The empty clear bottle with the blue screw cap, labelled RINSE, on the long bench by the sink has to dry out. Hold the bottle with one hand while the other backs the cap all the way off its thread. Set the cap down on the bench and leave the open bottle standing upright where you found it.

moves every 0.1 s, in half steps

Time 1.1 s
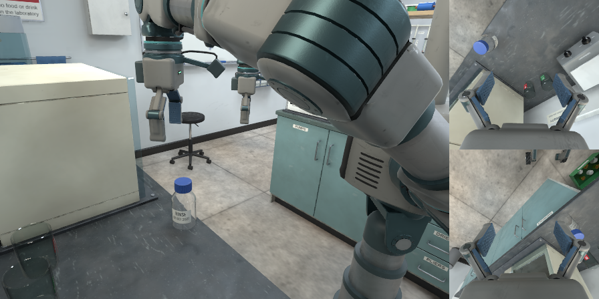C523 R518560455500600499488499401096e572519514 L475543370500600500489500401096e523503307

R502496498 L502498496500500500479
R503502492498502502500 L502498500
R502508484492502501500 L503500506500504500500
R504520470482506502500 L504502517500508500500
R508532455471510503500 L503506525500510500500
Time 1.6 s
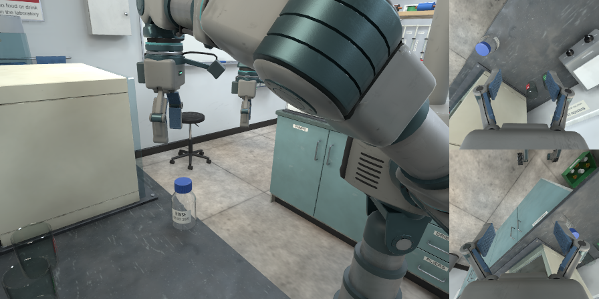C523 R519564451499599490485490402096e572521515 L475544373500600500485500401075e522503309

R512544439460518499500 L502510534500514500500
R513552425450524496500 L503514545500518500500
R512552419442530493500e515552522 L504518551502520500500
R510546421441536489500e518550520 L504520553502522500500
R505540426440542483500e518552518 L504520551500522502500
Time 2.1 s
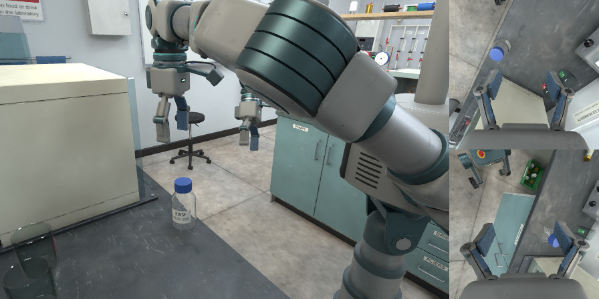C523 R521576433497587451462453420096e576533521 L475548385500600500470500405075e519506318

R502534432440544479500e514552514 L504524549500522502500
R493532441442546477500 L502526547502522500500
R486530450445550475500 L503528545502522500500
R479532459447552471500 L503534543500522500500
R469532470449554470500 L505534541500522500500
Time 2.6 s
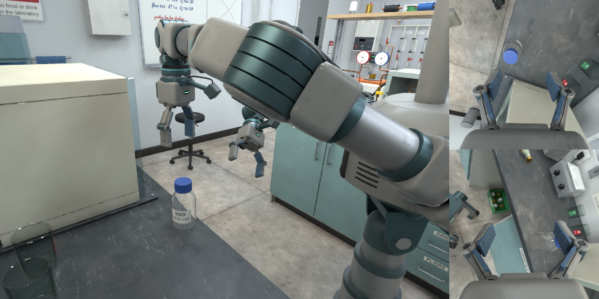C523 R516587419481551416422440482096e579546524 L475557399500600499449500414075e516511329

R462536479452556468500 L503538539502520500500
R455540488454558468500 L502542534502520500500
R448544498456558468500 L503544529502522500500e492522531
R445550505457558471500 L503548525500522500500
R442550511459558475500 L504548519500520502500
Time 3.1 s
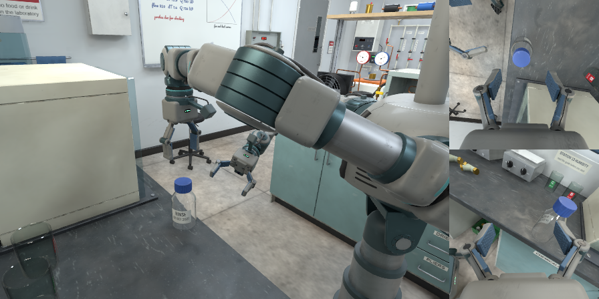C523 R504598418451528417415466540096e577558524 L475569408501600500434500425075e513517337

R442544515461554477500 L503546512502518502500
R448534514462546483500 L503538506502516500500
R456522511465538490500 L504532500500514500500
R467510506472528497500 L502522498500510500500
R477502503482518500500 L502512498500506500500
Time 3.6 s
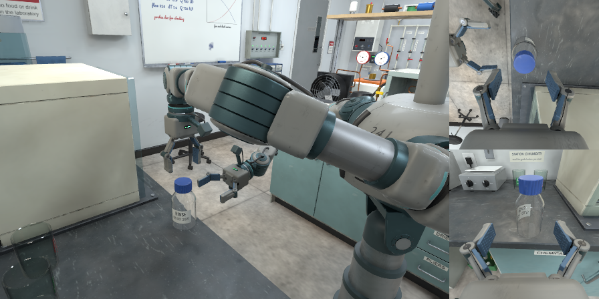C523 R491607421424510436435498576096e576577520 L475580410500600500424500435075e511522338

R490498501490508501500 L502504498
hold
hold
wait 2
R502496496 L502496496
R503494494 L503494494
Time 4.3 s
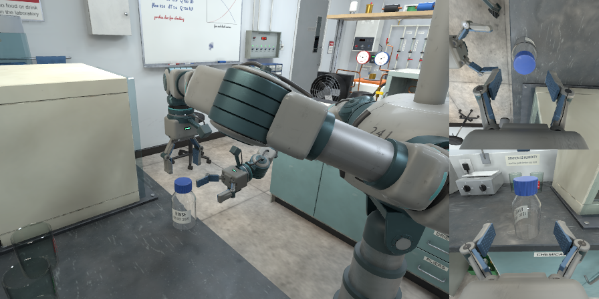C523 R490607422423508437437500577096e576579519 L475580410500600500423500436075e511523338

R503494492
hold
hold
hold
R489504491 L504508497
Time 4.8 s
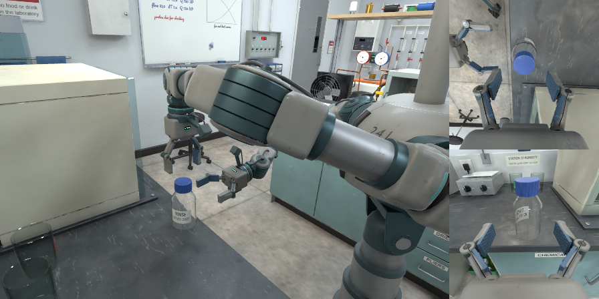C523 R490607421423508437437500577096e576579519 L475580410500600500424500436075e511522338

R472516480 L504522497
R456524466 L500538496
R445524459 L500546496
R445518457 L502546496
R454508462 L502536496
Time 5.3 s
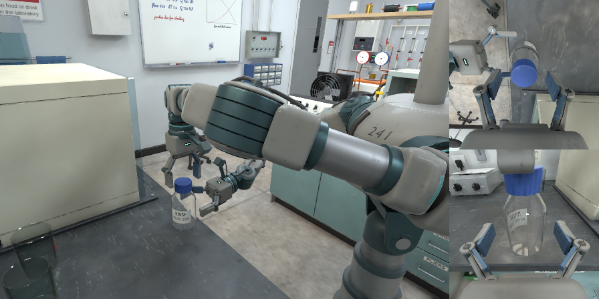C523 R476613412423508437436500577096e564586511 L475591410500600500423500436075e509527337

R471500474 L502524498
R484498484 L502512498
R495498491 L502504498
hold
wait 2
R500496498
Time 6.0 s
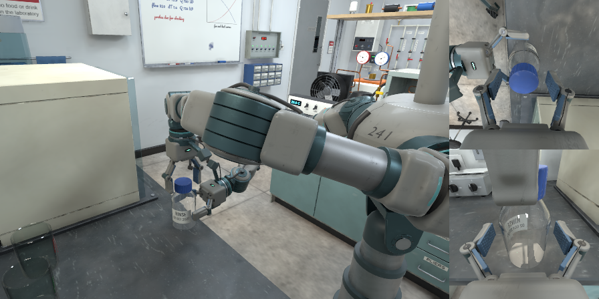C523 R473613409423508437437500577096e560587507 L475594410500600500424500436075e509529337

R500496498500500500460 L502496498502500500460
R502496498500500500460 L502496498502500500460
R502496498500500500460 L502498496500500500460
R502496496500500500460 L502498496500500500460
R502498496500500500460 L502498496500500500460
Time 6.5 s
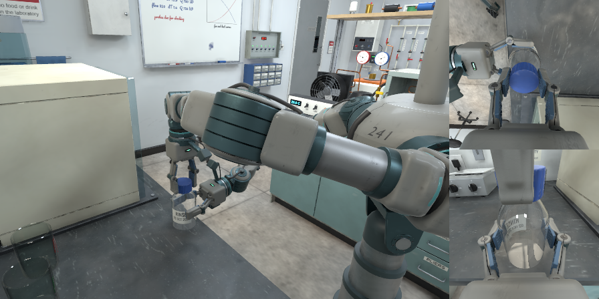C523 R473613409423508437437500577067e560587507 L475594410500600500423500436045e509529337

R502498496500500500490 L502498498500500500490
R502498496500500500490 L502498498500496500490
R502498496500500500490 L504498499500474500490e503494508
L504496499500446500500
R500498498 L502496500500416500500
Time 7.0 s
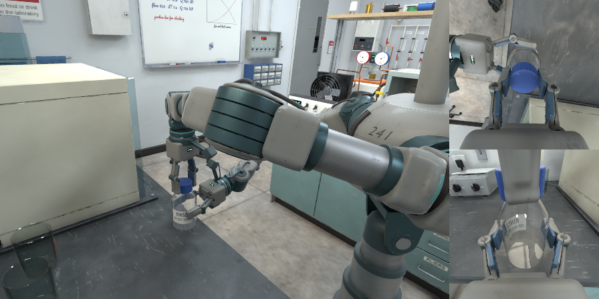C523 R473613409425508435435500576066e560587507 L476594410500600500435500424045e509528337

L502496500500396500500
L502496500500388500500
L502496500500390500500e508482515
L502496500500392500500
L502496498500392500500
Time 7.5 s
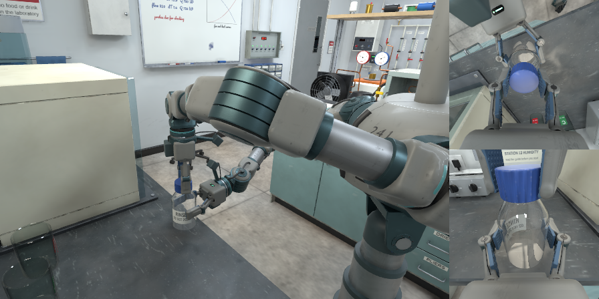C523 R473613409423508437437500577066e560587507 L476594410500600500538500407045e511523339

L502496498500394500500
L502496498498394500500e510486519
L502496498498392500500
L500496496500392500500e512482520
L500496496500394498500
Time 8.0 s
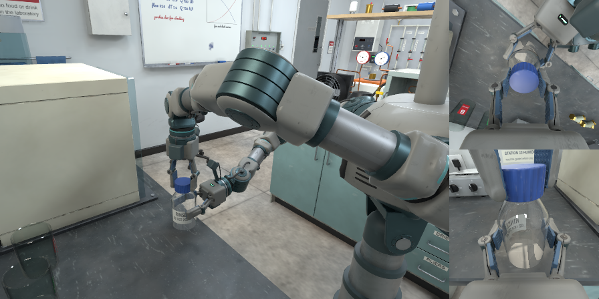C523 R473613409423509437436500577066e559587507 L475594411500600501598501481045e514518342

L502496496498392498500
L502496496498392500500
L502496496500392500500e504496513
L502496496500392498500
L502496496500394498500e497508506
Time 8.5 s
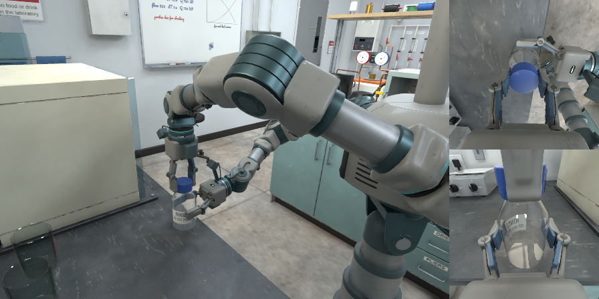C523 R473613409423509437436500577066e559587507 L475594410499600500576500565045e516514346

L504496497500394498500e494512499
L505496495500392498500
L504496497500392498500e498506504
L504496497500394498500e496508501
L504496497500394498500e494512499
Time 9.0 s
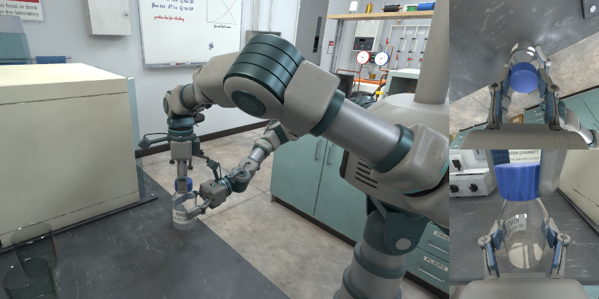C523 R473613409423508437437500577066e560587507 L475594410500600500487500599045e516514346

L504496497502392500500e496506500
L504496497500392500500e498506500
L504496497500394500500
L504496497502392500500e498504502
L504496499502394500500
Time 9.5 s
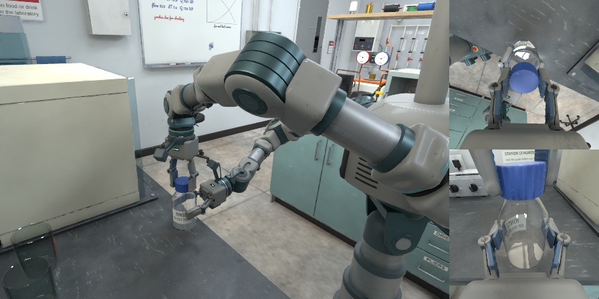C523 R473613409423508437437500577066e560587507 L475593409500600500409500542045e516513345

L504496499500410500500
L504496499500432500500
L502496498500462500500
L502496498
L502496498502498500500
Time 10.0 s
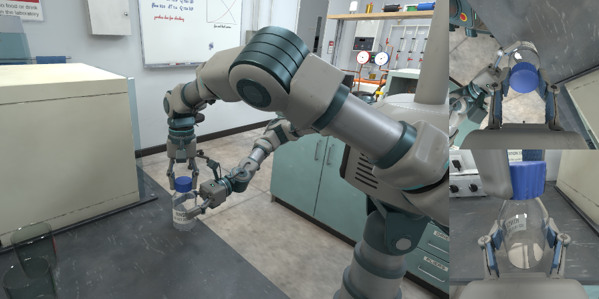C523 R473613409423508437437500577066e560587507 L475593410500600500400500492045e518512347

hold
hold
L502496498500500500518
hold
hold
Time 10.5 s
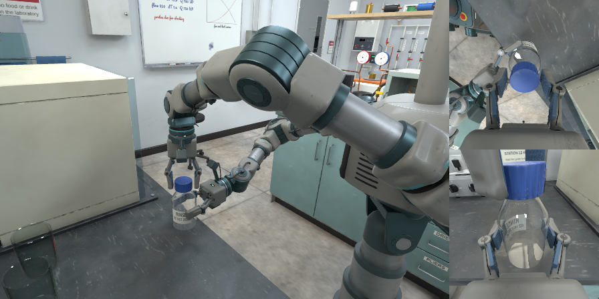C523 R473613409423508437437500577066e559587507 L475593410500600500400500492063e518511347

hold
L500498498500504500500
L500498500500526500500
L502498500502550500500
L502498498502574500500
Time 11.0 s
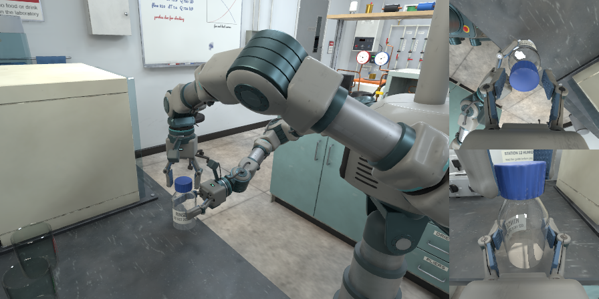C523 R473613409423508437437500577066e559587507 L475593410500600500402500517063e517513346

L502498498500592500500
L502496498500600500500
L502498498500602500500
L502498498500600500500
L500498498502600500500
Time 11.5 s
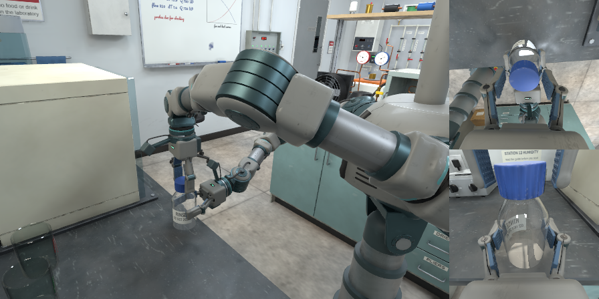C523 R473613409423508437437500577066e559587507 L475593410500600500455500589063e513518342

L502496498502602500500
L502498496500602500500
L502498496500600500500e492518499
L502498498500600500500
L502496498500600500500
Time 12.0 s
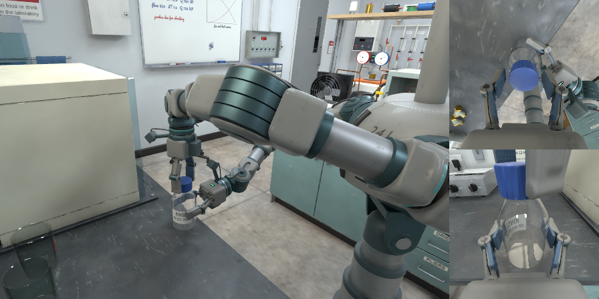C523 R473613409423508437437500577066e560587507 L475593410500600500537500593063e511523340

L502498498500598500500
L500498498502584500500
L502498498502566500500
L502498496500536500500
L502498496500512500500
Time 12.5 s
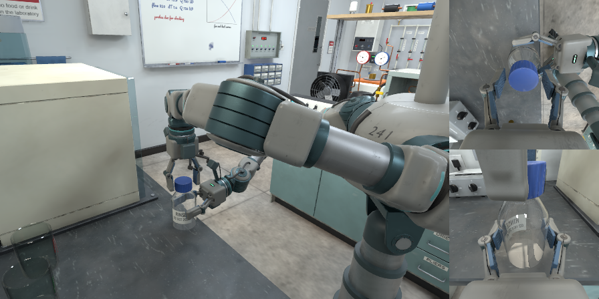C523 R473613409423508437437500577066e560587507 L475593410500600500587500550063e510527338

hold
L502496498
L502496498500500500460
L502496498500500500460
L500498498500500500460
L500498498500500500460
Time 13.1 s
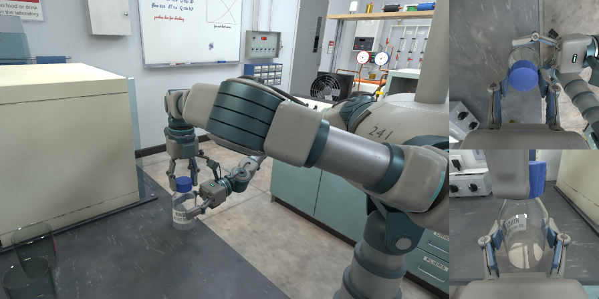C523 R473613409423508437437500577066e560587507 L475593410500600500587500549048e510527338

L504498499500500500490
L504498499500500500490
L502498498500496500490
L502498498500474500500
L502496498500448500500
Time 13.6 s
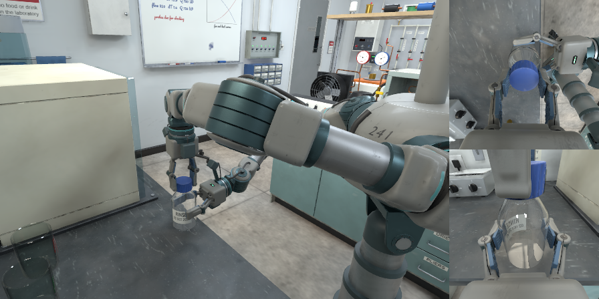C523 R473613409423508437437500577066e560587507 L475593410500600500583500556045e510526338

L502496498500424500500
L502494498500408500500e509484509
L502494498500402500500
L502492498500400500500
L502492498500398500500
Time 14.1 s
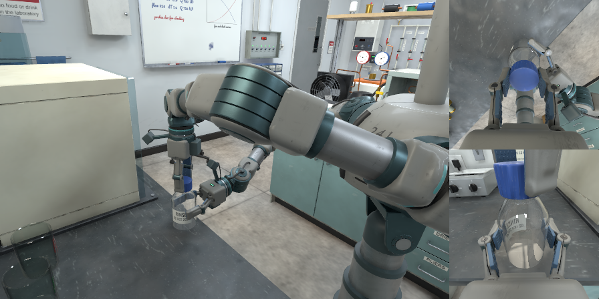C523 R473613409423508437437500577066e560587507 L475593410500600500525500597045e511522340

L502492496500398500500
L504492497500398500500e512478518
L502492496500398500500
L502492498500400500500
L502492498500400500500
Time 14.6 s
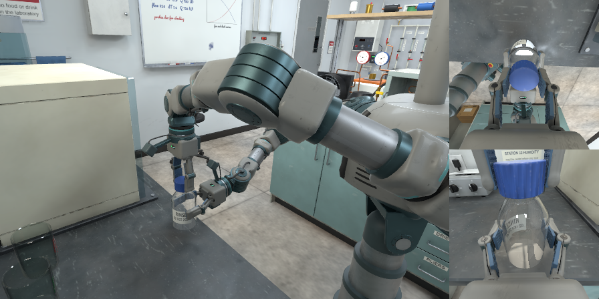C523 R473613409423508437437500577066e560587507 L475593410500600500429500571045e515516343

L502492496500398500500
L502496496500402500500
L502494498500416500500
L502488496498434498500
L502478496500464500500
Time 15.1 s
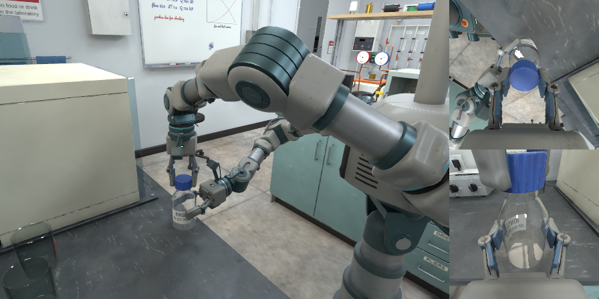C523 R473613409423508437437500577066e559587507 L475591410500600500400500497045e518511346

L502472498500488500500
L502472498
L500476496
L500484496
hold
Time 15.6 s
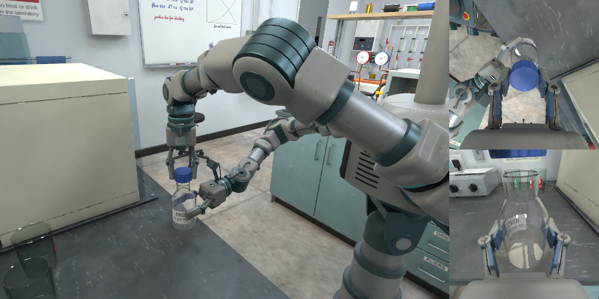C523 R473613409423508437437500577066e559587507 L475585410500600500400500492046e519509346

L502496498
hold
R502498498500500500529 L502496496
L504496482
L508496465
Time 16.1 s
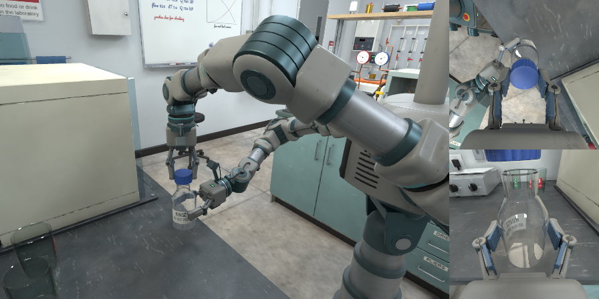C523 R473614409423508437437500577085e560587507 L476585408500600500400500492046e519508345

L514496435
R504494499 L519500412
R512494503 L520510402
R523494513 L522528406
R541492529 L517554426
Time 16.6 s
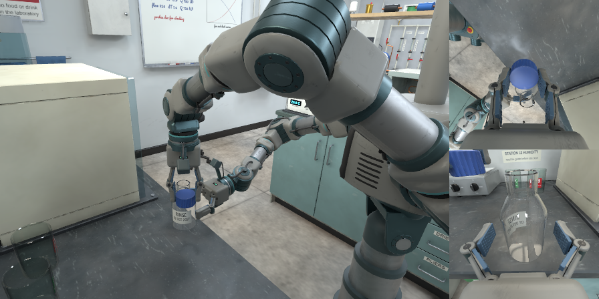C523 R476613411423509437437500577096e562586509 L480590386500600501400500492045e521502326

R553488541 L512576449
R559482547 L508592471
R561478548 L506596487
R557472543502500500500 L505588495
R550466536 L502572496
